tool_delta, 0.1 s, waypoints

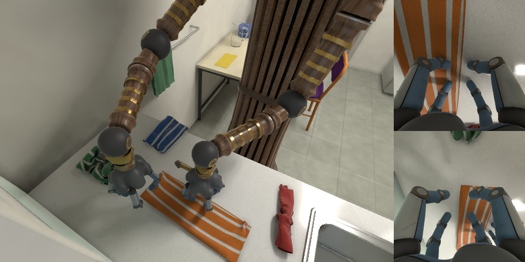R -212 690 323, 0 100 0, 96 0 26, 70, tips 0 -45 179, 45 0 179, 0 44 179, -45 0 179. L 27 772 342, 0 100 0, -26 1 97, 60, tips 0 39 179, 41 1 178, -1 -40 178, -40 0 179. Camera 1701, 0 75 67, 100 0 0

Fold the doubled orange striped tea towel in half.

R500500500500500502501t500500500i500500500m500500500r501500500 L502498502499500500488t500492500i494499500m501505501r508500500
